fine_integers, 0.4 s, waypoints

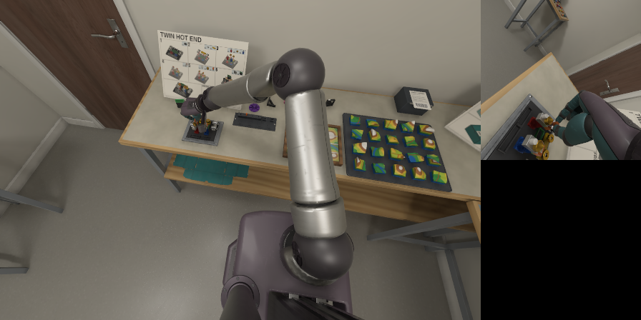R 543 444 96, 32 4 -95, 3 100 6, 0, tips 14 36 124, 16 55 125, 6 45 63, -10 42 56, -22 42 51. Base. Camera 6 165 790, 46 6 -88, 14 -99 0
54316,44405,9584,565,28173,705,0,1448,3634,12412,1616,5485,12542,625,4485,6328,-990,4221,5603,-2196,4157,5079,0,0,0

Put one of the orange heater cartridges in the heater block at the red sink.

54341,44402,9579,566,28177,703,459,1460,3145,12426,1532,5972,12565,619,4421,6370,-990,4121,5603,-2167,4156,5068,2,10,0
